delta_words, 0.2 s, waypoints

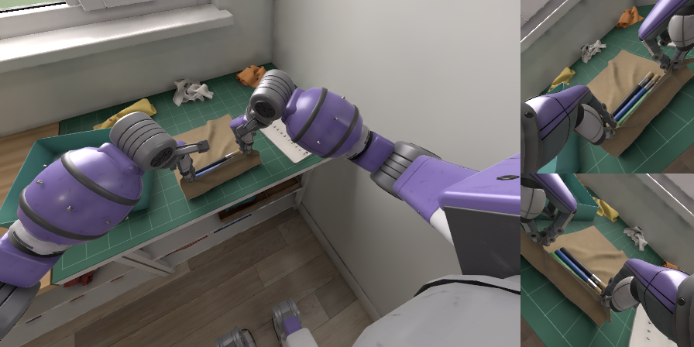R -38 439 375, 10 99 -11, -67 15 73, 0, tips 15 44 124, 24 49 125, 6 49 127, -10 43 56. L -189 438 287, 5 99 -15, 32 -15 -94, 0, tips 15 -37 123, 24 -47 124, 5 -45 124, -10 -43 56. Base. Head -23 56. Camera 498, 0 83 55, 100 0 0

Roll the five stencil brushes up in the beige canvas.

R left 4 down 5 away 7 tipnear 3 tipright 3 open 1t504532483i494482491m498481488r500500500 L left 4 down 6 away 7 tipnear 4 tipright 1t501487495i497507497m500505497r500501501 B500500500
